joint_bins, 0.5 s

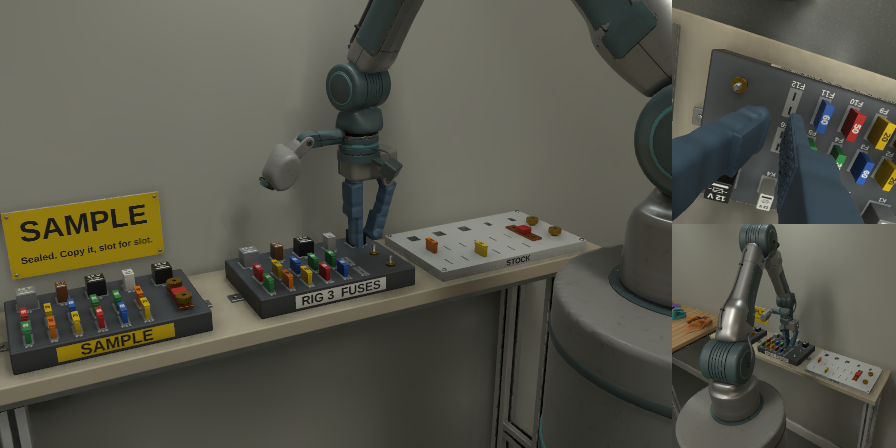R joints -6 39 108 0 33 17, 553 59 69, 0 0 -100, 18 98 0, 13. Torso joints 264. Base. Camera -322 745 489, 76 -56 -34, -59 -80 -2

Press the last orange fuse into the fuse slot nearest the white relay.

171 132 123 128 129 85 37 128 128 128 128
